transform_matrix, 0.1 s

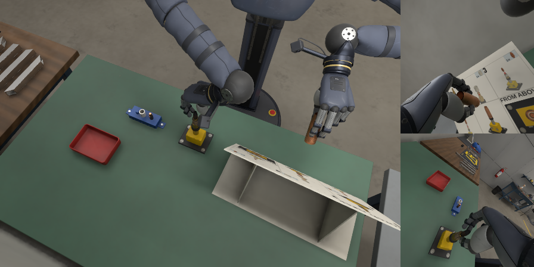R 534 -95 164, -1 0 -100, -27 -96 0, 18, tips 15 30 124, 23 63 125, 6 63 126, -10 40 66, -21 39 59. L 520 220 244, 47 6 -88, -87 -12 -47, 20, tips 14 -28 124, 23 -63 125, 6 -62 125, -10 -43 56, -22 -42 51. Camera 909 49 830, -43 -15 -89, -33 94 0
right matrix: 0.964 -0.266 -0.006 0.534 -0.266 -0.964 0.001 -0.095 -0.006 0.001 -1.000 0.164; gripper: 0.018; thumb: 0.015 0.030 0.124; index: 0.023 0.063 0.125; middle: 0.006 0.063 0.126; ring: -0.010 0.040 0.066; little: -0.021 0.039 0.059
left matrix: 0.134 -0.873 0.469 0.520 -0.991 -0.119 0.061 0.220 0.003 -0.473 -0.881 0.244; gripper: 0.020; thumb: 0.014 -0.028 0.124; index: 0.023 -0.063 0.125; middle: 0.006 -0.062 0.125; ring: -0.010 -0.043 0.056; little: -0.022 -0.042 0.051

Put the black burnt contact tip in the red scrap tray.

right matrix: 0.906 -0.424 -0.005 0.533 -0.424 -0.906 0.001 -0.095 -0.005 0.002 -1.000 0.165; gripper: 0.019; thumb: 0.015 0.030 0.125
left matrix: 0.133 -0.873 0.469 0.519 -0.991 -0.119 0.060 0.219 0.003 -0.473 -0.881 0.244; gripper: 0.005; thumb: 0.016 -0.046 0.118; index: 0.022 -0.054 0.122; middle: 0.006 -0.053 0.121; ring: -0.010 -0.042 0.056; little: -0.021 -0.041 0.052
